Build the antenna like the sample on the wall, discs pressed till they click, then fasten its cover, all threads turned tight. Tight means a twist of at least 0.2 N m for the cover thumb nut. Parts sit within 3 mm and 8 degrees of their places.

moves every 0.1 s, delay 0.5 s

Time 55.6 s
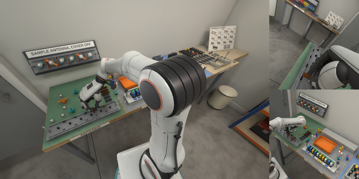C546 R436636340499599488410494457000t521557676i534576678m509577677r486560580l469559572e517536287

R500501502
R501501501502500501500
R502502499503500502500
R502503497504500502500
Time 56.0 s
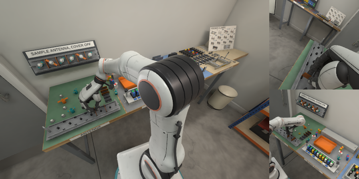C546 R436638341501599489409497458000t522557676i534576678m509577677r486561579l469559572e516536287

R502504497504500502500
R502504497504500502500
R502503498503500502500
R502502499
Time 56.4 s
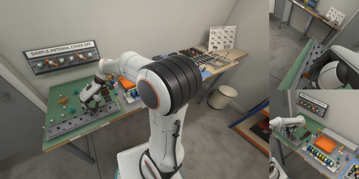C546 R436639341501599490409497458000t522557677i534576678m509578678r486561579l469559572e516536287

hold
hold
Rt502507498i499496498m499497499
Rt500502499i500499499m500499499
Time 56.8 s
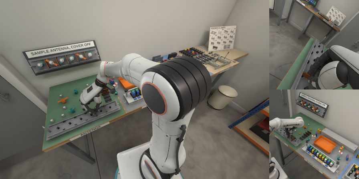C546 R436641340498600496409496458000t522557677i534576678m509578678r486561579l469559572e518535284

Rt500499500i500501500m500501500
Rt500499500i500501500m500501500
Rt500498500i500502500m500502500
Rt500498500i500502500m500503500
R501499499t500498500i500502500
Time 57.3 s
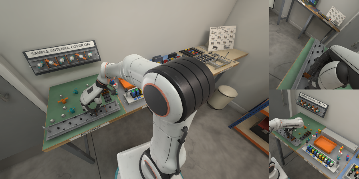C546 R436642340497600497409496458000t522557677i534577678m509578678r486561579l469559572e519535284

Rt500498500i500502500m500501500r500500504l501498505
R501497500m500499500r500498505l500498504
R501488500r500497510l501498508
R501478501500502500500
R502475511500511501500r500500505l501500503
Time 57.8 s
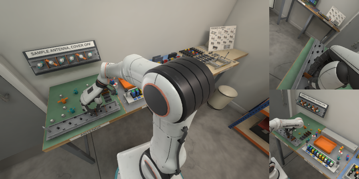C546 R436642340497600497409496458005t521554677i534579678m509581678r486561579l469559572e519535283

R504478522500522501500r500500503l500500502
R505487531500529501500r500500503l500500502
R506495535501533501500l500500502
R506500536501535501500r500499502l501500502
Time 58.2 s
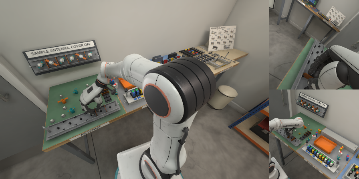C546 R436638340497600497409496458007t521553677i534581678m509581678r486558588l469556579e520535282

R505499536502535501500
R505499533502533501500r500500501l501499501
R505499530503531501500l500499501
R504500527503527501500
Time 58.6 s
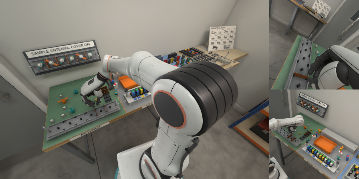C546 R438631351495600498400495492007t521553677i534581678m509581678r486558592l469556582e524534276

R503500523503522500500
R503500520503520500500
R502500519502519500500
R502504518502518500500
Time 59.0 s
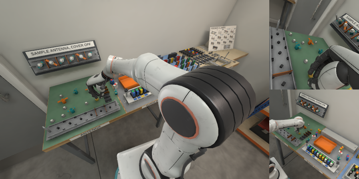C546 R440631367494600500409495542007t521553677i534581678m509581678r486557594l470556584e526534273

R502508518502517500500
R502510516502517500500
R502512515502515499500
R502518509502508499500
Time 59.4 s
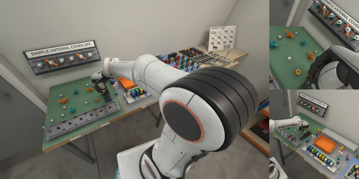C546 R441631377494600504429493570007t521553677i534581678m509581678r486557594l470555585e525534274

R501520503501502500500
R501513499
R501504499
hold
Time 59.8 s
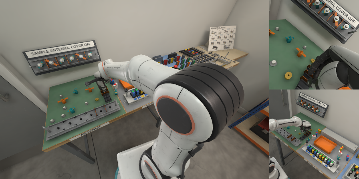C546 R442634384495600506447492585007t521553677i534581678m509581678r486557594l470555585e523534276

hold
R501505500500501500500
R501510500
R501512499500501500500
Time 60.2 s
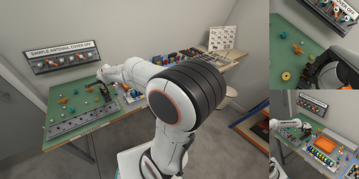C546 R442641386496600507453492588007t521553677i534581678m509581678r486557594l470555585e521534280

R501510499
R501506499
hold
hold
